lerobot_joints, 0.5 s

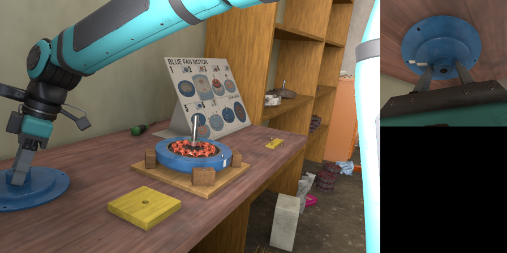R joints -1 8 105 21 59 -72, 753 78 35, 16 31 -94, -89 46 0, 56. Camera 182 353 297, 52 -81 -26, -83 -55 7
{"j1.pos": -0.9, "j2.pos": 8.4, "j3.pos": 104.7, "j4.pos": 20.9, "j5.pos": 58.6, "j6.pos": -71.7, "grip.pos": 51}

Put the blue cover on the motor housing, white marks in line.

{"j1.pos": -1.1, "j2.pos": 7.7, "j3.pos": 104.7, "j4.pos": 20.0, "j5.pos": 57.9, "j6.pos": -66.5, "grip.pos": 30}
